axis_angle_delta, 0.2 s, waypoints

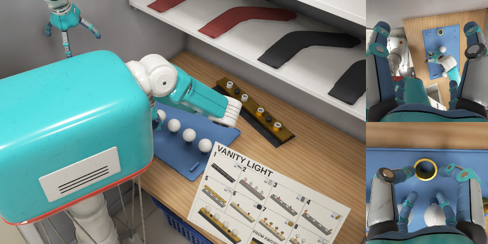R 195 -323 61, -3 4 -100, 91 -42 -4, 52, tips 0 -33 123, 32 0 123, 0 32 123, -32 0 123. L 272 -140 511, 32 -19 -93, 78 -50 37, 126, tips 0 73 123, 73 0 123, 0 -73 123, -73 0 123. Base. Camera -698 70 1157, 58 -36 -73, -51 -86 2

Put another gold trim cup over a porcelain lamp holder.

right position: -0.6 0.6 -2.2; rotation: 0.40 -0.91 0.04 0.3; gripper: 5.3; thumb: 0.0 -0.1 0.0; index: 0.0 0.0 0.0; middle: 0.0 0.1 0.0; ring: 0.0 0.0 0.0
left position: 0.0 0.0 0.0; rotation: -0.07 0.99 -0.12 0.1
base: 0.0 0.0 0.0
